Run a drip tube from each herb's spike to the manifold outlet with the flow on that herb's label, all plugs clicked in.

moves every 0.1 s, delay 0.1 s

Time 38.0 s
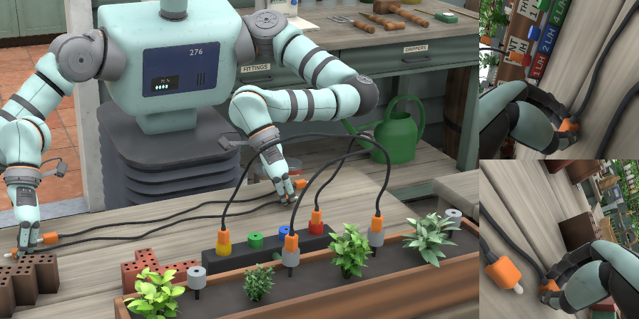C524 R404665514474596488539500408011t512525605i520548606m505548606e363655589 L525665564532594511468500595011t513475604i520450605m505452605e569628619

R501494497500501499500t503523491 L502494497499500501500t501485495i499507497m500508496
R503487493500502497500t502517494i499492497m499491496 L504488493498499502500
R506478488499503495500 L507479487496498504500e501497500
R508472483498503493500 L509473483495497505500
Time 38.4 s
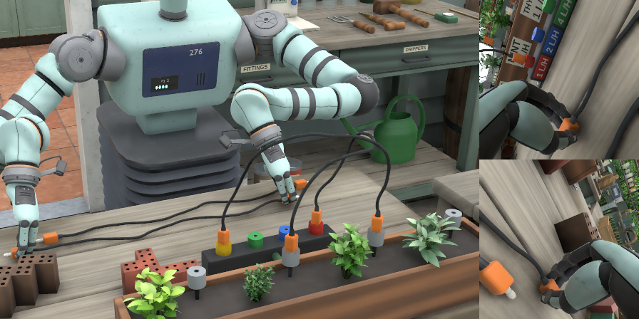C524 R405663512476596489537499407010t513525605i520548605m506548606e364654587 L526663562531595510468501595011t513475604i520451605m506452605e569627619

R510469481498505490500m498491496 L509471482493496508500
R511469482498506487500 L508471482491496510500
R511473487498507486500 L505475486490495511500
R510477491498508485500 L502480491490494511500
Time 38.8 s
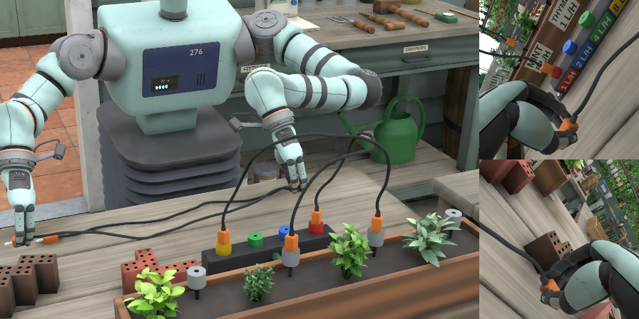C524 R409651503489599488530492405011t513524605i521548605m505548606e369649579 L529651553519598502462506592011t513475604i520451605m506452605e571624619

R510480493497508484500 L500484495489494512500i499507498m499507497
R511483494497509483500e514506495 L499486496489494513500
R511483495497509483500 L499487496489494513500
R511483495497508483500 L499487496489494513500
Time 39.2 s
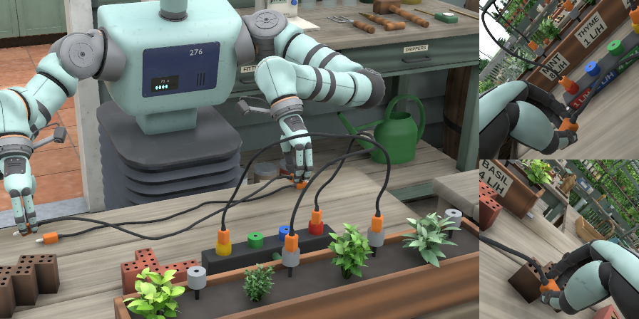C524 R415643499512598485514484402011t513524605i521548605m505548606e373649576 L529644549501599487452512587011t513474604i520450605m505451605e573625622

R511483495497508483500 L500487496489494513500
R511484495498509484500 L499486496489494512500
R511484495498509484500 L499487496489494512500
R512484495497508483500 L499488496489494513500
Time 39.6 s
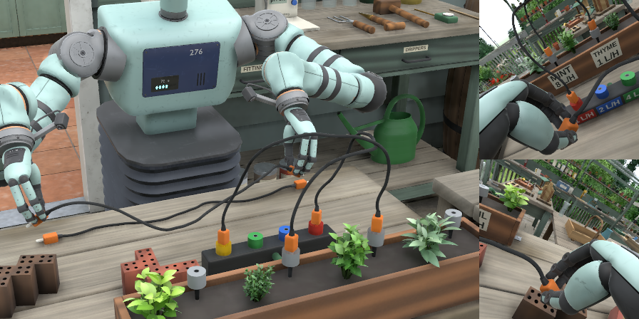C524 R420636496534592479497479402011t513524605i521548605m505548606e378651574 L528639546485594470442516580011t513474604i520450605m505451605e574628624

R517484493497508484500 L497490495490494513500
R522485491497508484500 L494492493490494512500
R530487489498508484500t503519494 L490496491490494512500
R538488486498508485500t503521493i497491496m499490495 L487497490490494511500t501484495m500508496
